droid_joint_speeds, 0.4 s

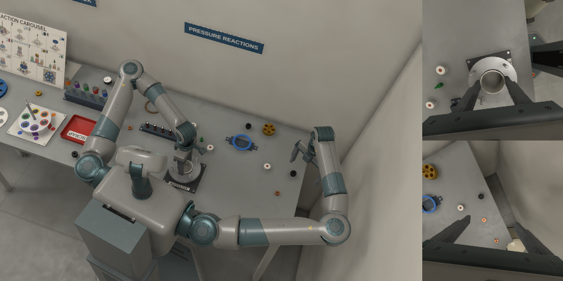R joints 122 68 -107 101 -76 100 -122, 536 -470 201, 0 0 -100, -42 -91 0, 128. L joints 104 16 -97 132 98 -79 28, 378 11 77, 0 0 -100, -100 -6 0, 71. Torso joints 585. Base. Camera -421 -423 1623, 52 21 -83, 46 -89 6

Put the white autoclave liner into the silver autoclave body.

[-0.03, -0.07, 0.00, -0.04, 0.01, -0.03, -0.02, 0.13, 0.00, 0.00, 0.00, -0.01, 0.00, 0.00, -0.01, 0.37, 0.000, 0.000, 0.000, 0.000]
